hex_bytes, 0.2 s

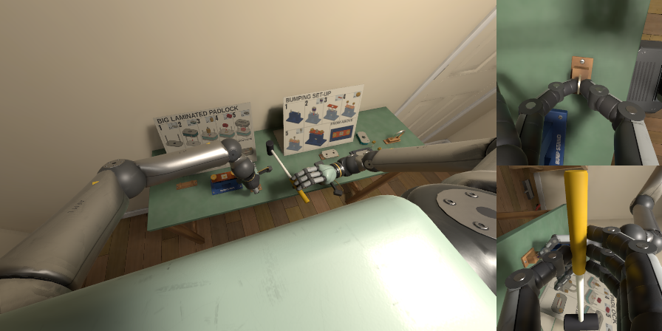R 188 582 269, -94 14 -30, -14 -99 -4, 12, tips 0 -16 145, 23 15 146, 0 14 146, -23 13 147. L 31 701 322, 22 96 16, 27 10 -96, 0, tips 0 9 145, 23 -98 133, 0 -7 147, -23 -102 129. Base. Head -16 58. Camera 1600, 0 85 52, 100 0 0

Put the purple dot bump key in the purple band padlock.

800800800800800800FF8800800800800800800800800800800800800800800800800800800FFF80075279D80084A8438008F575580083382B800800800800800
